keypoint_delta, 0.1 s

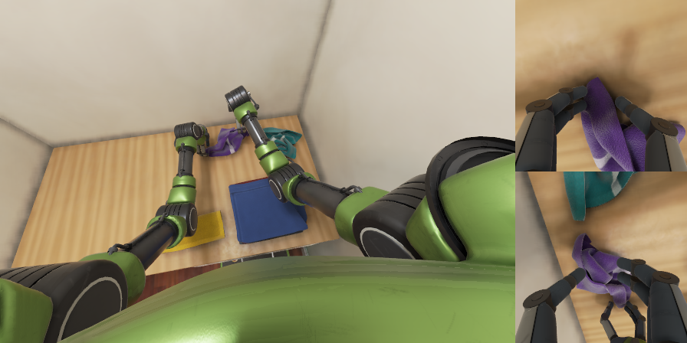R -78 711 593, 0 100 0, 13 0 -99, 44, tips 0 -31 146, 12 30 146, -12 30 147. L -264 815 526, 0 100 0, 14 0 99, 40, tips 0 29 145, 12 -28 147, -12 -28 147. Base. Head -12 64. Camera 1662, 0 90 44, 100 0 0

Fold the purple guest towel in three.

R500500500499500505500500496t500500500i500500500m500500500 L501510500500499505499499496t500500500i500500500m500500500 B500500500
